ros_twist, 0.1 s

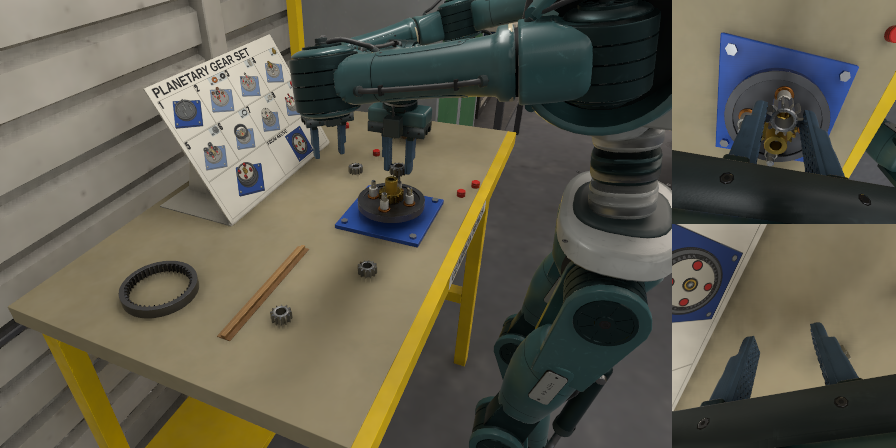R 571 -142 44, 1 0 -100, -71 -70 0, 50. L 361 -33 96, 0 0 -100, -100 0 0, 32. Base. Camera 58 828 563, 39 -74 -55, -90 -44 -4

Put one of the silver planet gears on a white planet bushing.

right_twist: {linear: {x: 0.000, y: 0.000, z: 0.000}, angular: {x: 0.00, y: 0.00, z: 0.00}}
right_gripper: {position: 0.050}
left_twist: {linear: {x: 0.000, y: 0.000, z: -0.018}, angular: {x: 0.00, y: 0.00, z: 0.04}}
left_gripper: {position: 0.022}
cmd_vel: {linear: {x: 0.000, y: 0.000}, angular: {z: 0.00}}
